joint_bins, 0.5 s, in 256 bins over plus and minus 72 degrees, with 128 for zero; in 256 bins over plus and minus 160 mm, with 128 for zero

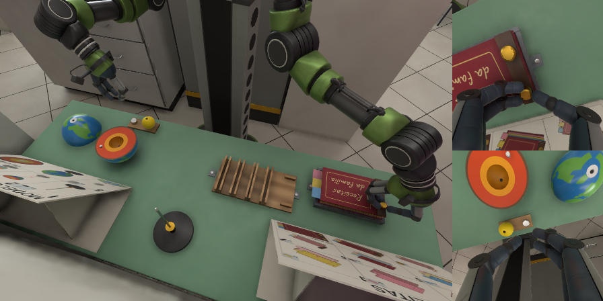R joints -2 -15 124 41 -103 103, 354 -141 146, 0 0 -100, 0 -100 0, 17, tips 0 -18 145, 12 16 146, -12 16 146. L joints 62 11 79 -10 -51 -164, 309 691 48, 0 0 -100, 26 97 0, 12, tips 0 15 129, 12 -14 131, -12 -14 131. Torso joints 789. Base. Camera 684 419 653, -49 -26 -83, -45 89 -1

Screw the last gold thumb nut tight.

128 128 128 128 128 128 35 128 128 128 128 128 128 128 128 128 119 141 110 82 82 231 51 128 132 128 128 125 128 128 124 128 128 128 128 128
